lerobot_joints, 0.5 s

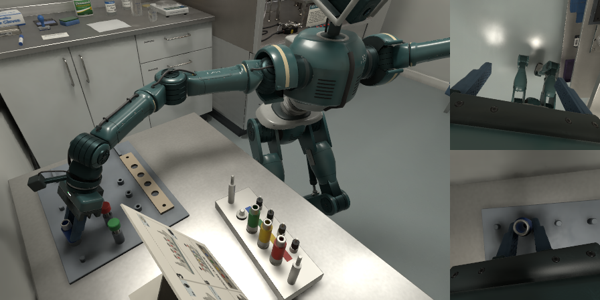R joints 55 94 -60 51 84 -62 25, 305 -840 47, 20 -41 -89, -90 -44 0, 25. L joints 120 41 -78 100 -60 115 -112, 377 177 289, 0 0 -100, 0 -100 0, 110. Torso joints 260. Base. Camera 775 -654 606, -72 28 -63, 35 94 3
{"right_j1.pos": 54.7, "right_j2.pos": 93.7, "right_j3.pos": -60.0, "right_j4.pos": 51.4, "right_j5.pos": 83.5, "right_j6.pos": -62.2, "right_j7.pos": 25.3, "right_grip.pos": 23, "left_j1.pos": 119.9, "left_j2.pos": 41.3, "left_j3.pos": -78.3, "left_j4.pos": 100.2, "left_j5.pos": -59.8, "left_j6.pos": 115.0, "left_j7.pos": -111.9, "left_grip.pos": 100, "t1.pos": 260.2, "forward.pos": 0.0, "left.pos": 0.0, "turn_left.pos": 0.0}

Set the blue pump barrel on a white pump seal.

{"right_j1.pos": 57.0, "right_j2.pos": 94.7, "right_j3.pos": -55.3, "right_j4.pos": 53.2, "right_j5.pos": 80.1, "right_j6.pos": -67.9, "right_j7.pos": 23.6, "right_grip.pos": 0, "left_j1.pos": 119.9, "left_j2.pos": 41.4, "left_j3.pos": -78.3, "left_j4.pos": 100.3, "left_j5.pos": -59.8, "left_j6.pos": 115.0, "left_j7.pos": -111.9, "left_grip.pos": 100, "t1.pos": 260.3, "forward.pos": 0.0, "left.pos": 0.1, "turn_left.pos": 0.0}
